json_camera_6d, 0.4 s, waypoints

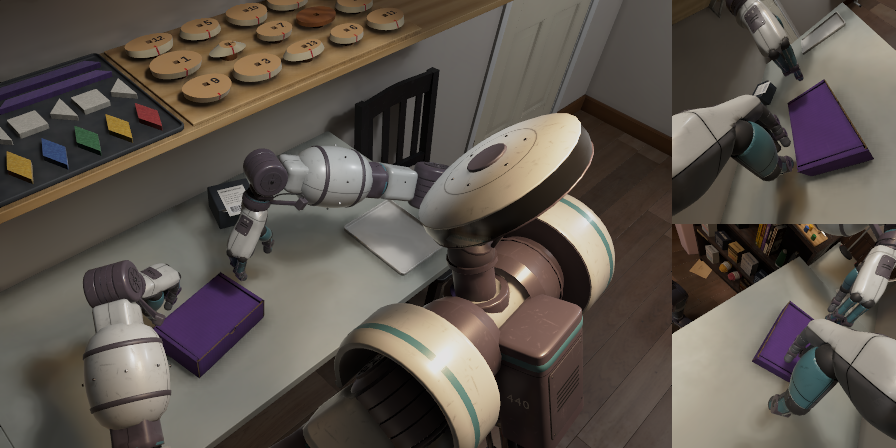R -196 90 1521, 5 50 86, -61 70 -37, 45, tips 22 13 153, 22 103 155, 9 54 92. L -392 189 1407, -21 63 75, -41 64 -65, 18, tips 21 -39 153, 30 -77 155, 6 -77 155. Base. Camera 2087, 7 -72 -69
{"right": {"position": [-0.196, 0.090, 1.521], "rotation": [0.794, 0.503, -0.341, -0.605, 0.705, -0.371], "gripper": 0.045, "thumb": [0.022, 0.013, 0.153], "index": [0.022, 0.103, 0.155], "middle": [0.009, 0.054, 0.092]}, "left": {"position": [-0.392, 0.189, 1.407], "rotation": [0.890, 0.438, -0.123, -0.406, 0.641, -0.651], "gripper": 0.018, "thumb": [0.021, -0.039, 0.153], "index": [0.030, -0.077, 0.155], "middle": [0.006, -0.077, 0.155]}, "base": [0.000, 0.000, 0.000]}

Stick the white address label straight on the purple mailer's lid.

{"right": {"position": [-0.202, 0.072, 1.541], "rotation": [0.984, 0.174, -0.032, -0.172, 0.898, -0.405], "gripper": 0.035, "thumb": [0.022, 0.020, 0.153], "index": [0.022, 0.097, 0.155], "middle": [0.009, 0.054, 0.092]}, "left": {"position": [-0.392, 0.188, 1.407], "rotation": [0.891, 0.438, -0.124, -0.406, 0.642, -0.651], "gripper": 0.018, "thumb": [0.021, -0.039, 0.153], "index": [0.030, -0.077, 0.155], "middle": [0.006, -0.077, 0.154]}, "base": [0.000, 0.000, 0.001]}
